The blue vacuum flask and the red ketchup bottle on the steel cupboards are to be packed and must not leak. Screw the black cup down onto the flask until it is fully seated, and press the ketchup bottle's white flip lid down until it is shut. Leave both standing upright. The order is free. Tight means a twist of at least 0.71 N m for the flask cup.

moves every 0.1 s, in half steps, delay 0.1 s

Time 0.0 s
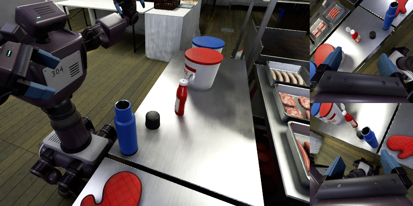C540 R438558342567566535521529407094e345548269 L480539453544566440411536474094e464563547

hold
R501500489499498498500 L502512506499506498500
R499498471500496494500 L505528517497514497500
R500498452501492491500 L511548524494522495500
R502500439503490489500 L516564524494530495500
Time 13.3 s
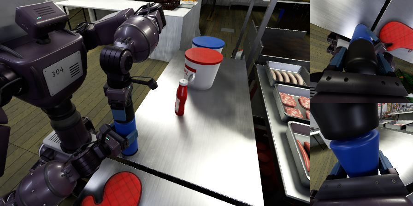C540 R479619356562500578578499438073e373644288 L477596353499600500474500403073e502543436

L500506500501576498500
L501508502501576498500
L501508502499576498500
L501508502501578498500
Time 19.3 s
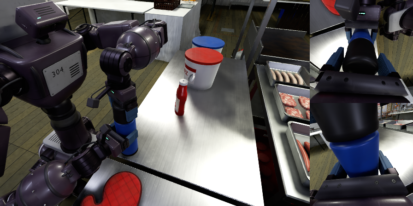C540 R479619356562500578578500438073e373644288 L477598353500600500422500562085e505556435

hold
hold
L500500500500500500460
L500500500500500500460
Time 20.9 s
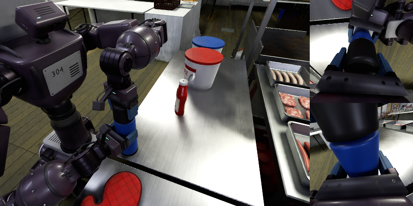C540 R479619356563500577577499437073e373644288 L477598353500600500429500570073e505557435

L501512502502570499500
R502500499500500500500 L502500499500492500500
hold
hold
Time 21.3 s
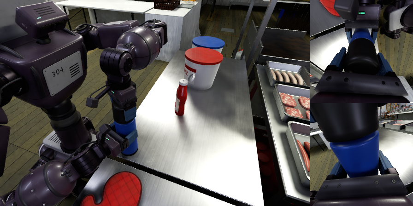C540 R479619356562500578578500438073e373644288 L477598353500600501432500573073e505557435

hold
hold
L499500498498514501500
L499500498498530501500
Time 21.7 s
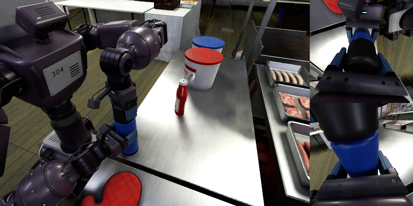C540 R479619355565500576576499435073e372644288 L477598353501600500435500576073e505557435

L498502501498542501500
L498502501500546500500
L501502502502532499500
hold
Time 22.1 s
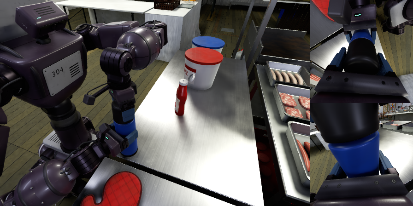C540 R479619356566500575575499434074e372643287 L477597353500600499452501588073e506558435

hold
R500500500500500500500 L500500500500500500500
hold
hold
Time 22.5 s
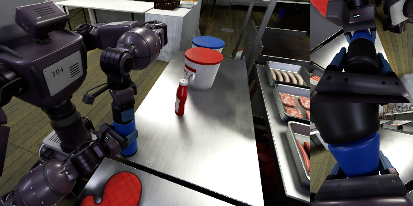C540 R479619356566500575575499434074e373643287 L477598353500600499452501588073e506558435

hold
R500500500500500500520 L500500500500500500521
hold
hold
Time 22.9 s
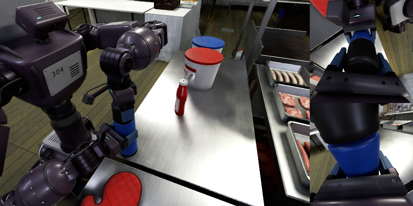C540 R480619356566500575575499434075e373643287 L476598353500600499452501588073e505558435

hold
hold
hold
R499500498 L500500500
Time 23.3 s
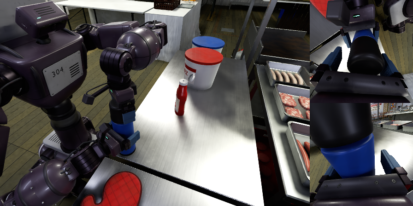C540 R479619356566500575575499434094e373643287 L477597353500600499452501588094e505558435

R484502482500494500500 L501482502502506499500
R463502461 L501456504502508499500
R449498442502498499500 L501436502
R443498438 L500428500
